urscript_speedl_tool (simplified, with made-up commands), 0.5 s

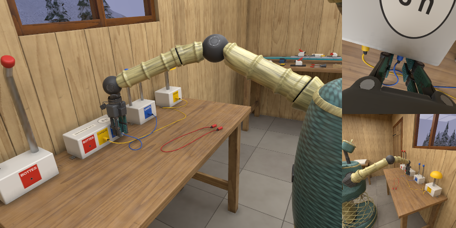R -291 493 1028, -1 100 0, 57 0 82, 30. Base. Camera 548, -3 38 92, 100 8 0

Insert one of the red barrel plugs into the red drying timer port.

speedl(in_tool([-0.071, 0.053, -0.058, 0.00, 0.00, 0.01]), a=5)
rq_move(186)
set_base([0.000, 0.000, 0.000])
